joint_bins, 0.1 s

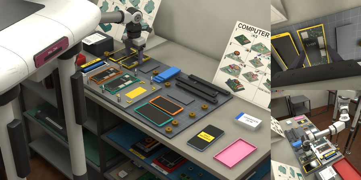R joints -38 93 103 66 81 79 -10, 877 67 881, 0 0 -100, -29 -96 0, 72. Torso joints 673. Base. Camera -774 -891 1929, 73 42 -54, 49 -87 -2

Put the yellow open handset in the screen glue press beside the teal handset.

128 130 127 129 127 129 128 155 128 128 128 128
